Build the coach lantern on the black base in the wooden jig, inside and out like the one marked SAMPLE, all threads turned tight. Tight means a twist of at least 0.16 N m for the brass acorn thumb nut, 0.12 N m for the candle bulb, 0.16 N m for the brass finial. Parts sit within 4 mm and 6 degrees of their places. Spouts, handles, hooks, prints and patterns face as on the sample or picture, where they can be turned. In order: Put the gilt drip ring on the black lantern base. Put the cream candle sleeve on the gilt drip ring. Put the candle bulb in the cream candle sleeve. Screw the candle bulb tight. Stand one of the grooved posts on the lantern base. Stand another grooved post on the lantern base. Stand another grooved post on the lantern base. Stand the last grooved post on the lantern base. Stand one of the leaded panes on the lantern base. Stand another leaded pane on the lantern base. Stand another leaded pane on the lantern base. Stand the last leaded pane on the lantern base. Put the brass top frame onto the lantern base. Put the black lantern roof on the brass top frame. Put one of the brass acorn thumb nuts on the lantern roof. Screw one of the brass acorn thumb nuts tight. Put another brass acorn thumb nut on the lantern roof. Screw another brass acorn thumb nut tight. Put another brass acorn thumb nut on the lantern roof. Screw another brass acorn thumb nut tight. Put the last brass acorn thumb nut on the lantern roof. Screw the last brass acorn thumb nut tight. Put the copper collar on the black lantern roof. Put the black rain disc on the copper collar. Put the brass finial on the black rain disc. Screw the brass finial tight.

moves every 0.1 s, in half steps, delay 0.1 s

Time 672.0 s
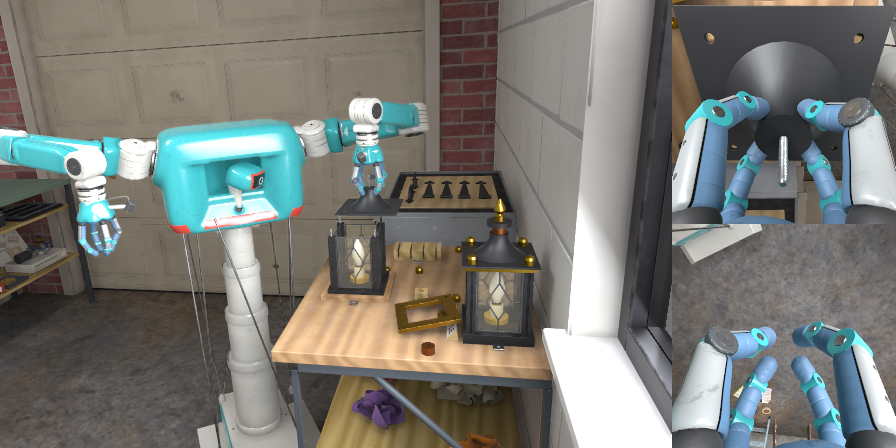C517 R349606558500600500427500432022t500482623i518500624m500518624r483500623e285543591 L515589605500600500414500448035t500523622i524500622m500475622r475500622e555550665

L459518504501498502500e494502479
L469526503501498502500
L482526502500498500500
L492524503
L496512501
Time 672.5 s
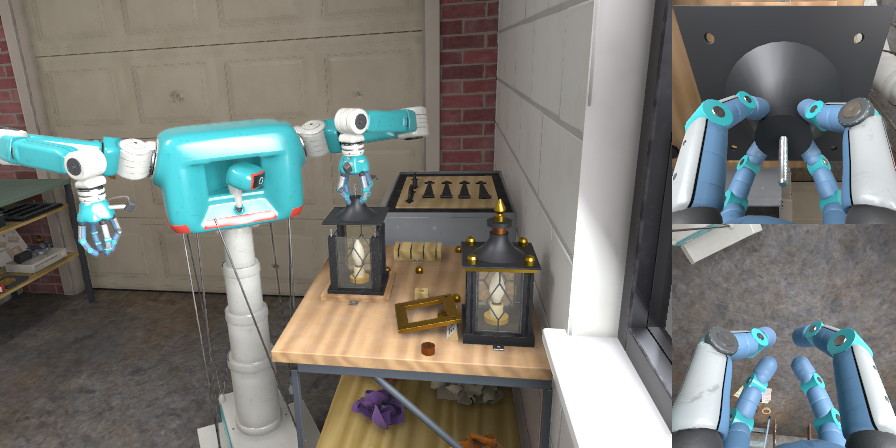C517 R349606558500600500427500432022t500482623i518500624m500518624r483500623e285543591 L507596606500600500416500446035t500523622i524500622m500475622r475500622e554552660

hold
hold
L501496502
hold
L501502502500498500500
L501506502
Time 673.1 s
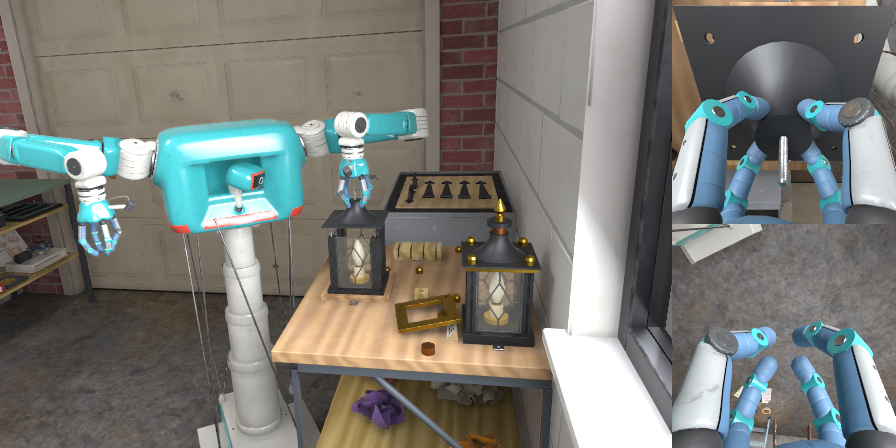C517 R349606558500600500427500432022t500482623i518500624m500518624r483500623e285543591 L507598606500600500416500446035t500523622i524500622m500475622r475500622e554553660

L501508502500498500500
L501508502
L498510501
L498510501
hold
